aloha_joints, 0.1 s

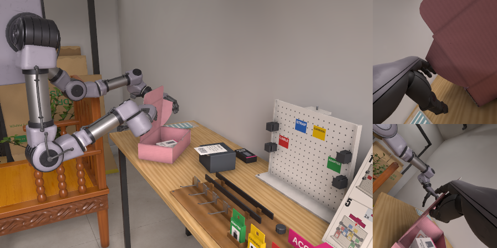R joints -9 3 122 68 -56 -61, 458 -84 162, 49 54 -68, 40 56 73, 23, tips 16 42 124, 27 112 122, 5 48 125, -11 51 121, -29 52 109. L joints 37 -3 63 51 -65 -62, 677 78 119, 23 -37 -90, -51 74 -44, 80, tips 15 1 125, 25 -94 125, 5 -94 125, -15 -95 122, -38 -93 108. Torso joints 457. Base. Camera -215 -1241 588, 58 75 -31, 79 -61 0
[0.649, -0.048, 1.099, 0.897, -1.139, -1.083, 0.84, 0.015, 0.001, 0.125, 0.025, -0.094, 0.125, 0.005, -0.094, 0.125, -0.015, -0.095, 0.122, -0.038, -0.093, 0.108, -0.165, 0.047, 2.121, 1.195, -0.975, -1.073, 0.24, 0.016, 0.042, 0.124, 0.027, 0.112, 0.122, 0.005, 0.048, 0.125, -0.011, 0.051, 0.121, -0.029, 0.052, 0.109, 0.457, 0.000, 0.000, 0.000]

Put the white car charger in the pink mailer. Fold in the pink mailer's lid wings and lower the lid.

[0.646, -0.049, 1.105, 0.900, -1.143, -1.095, 0.84, 0.015, 0.001, 0.124, 0.025, -0.095, 0.125, 0.005, -0.094, 0.125, -0.015, -0.094, 0.122, -0.038, -0.093, 0.108, -0.158, 0.042, 2.118, 1.181, -0.986, -1.057, 0.20, 0.016, 0.044, 0.123, 0.026, 0.114, 0.121, 0.005, 0.047, 0.125, -0.011, 0.051, 0.122, -0.029, 0.052, 0.110, 0.457, 0.000, 0.000, 0.000]
